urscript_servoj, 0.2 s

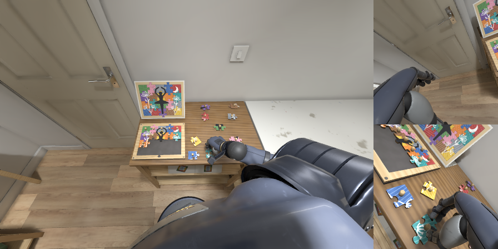R joints -33 48 -11 131 5 -54 46, 323 -281 46, 1 0 -100, 100 0 1, 21, tips 15 29 124, 24 65 125, 6 65 125, -9 40 66, -22 39 59. L joints 48 117 -36 143 89 -55 42, 351 356 385, 0 0 -100, -100 0 0, 96, tips 15 12 123, 21 -106 124, 4 -106 125, -13 -107 122, -28 -104 102. Torso joints 795. Base. Head -26 54. Camera 116 -32 697, 53 -26 -81, -44 -90 0
servoj([-0.5771, 0.8333, -0.1916, 2.2849, 0.0803, -0.9435, 0.7993]) # right
rq_move(199) # right
set_thumb([0.015, 0.029, 0.124]) # right
set_index([0.024, 0.065, 0.125]) # right
set_middle([0.006, 0.065, 0.125]) # right
set_ring([-0.009, 0.040, 0.066]) # right
set_little([-0.022, 0.039, 0.059]) # right
servoj([0.8393, 2.0416, -0.6318, 2.4887, 1.5507, -0.9606, 0.7278]) # left
rq_move(0) # left
set_thumb([0.015, 0.012, 0.123]) # left
set_index([0.021, -0.106, 0.124]) # left
set_middle([0.004, -0.106, 0.125]) # left
set_ring([-0.013, -0.107, 0.122]) # left
set_little([-0.028, -0.104, 0.102]) # left
set_torso([0.795])
set_base([0.000, 0.000, 0.0000])
set_head([-0.4513, 0.9425])

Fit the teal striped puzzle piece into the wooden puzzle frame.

servoj([-0.5657, 0.8085, -0.2144, 2.2386, 0.0581, -0.9115, 0.7905]) # right
rq_move(214) # right
set_thumb([0.015, 0.034, 0.124]) # right
set_index([0.024, 0.061, 0.125]) # right
set_middle([0.006, 0.062, 0.125]) # right
set_ring([-0.009, 0.040, 0.065]) # right
servoj([0.8384, 2.0408, -0.6314, 2.4880, 1.5503, -0.9609, 0.7279]) # left
set_base([0.000, 0.000, -0.0004])
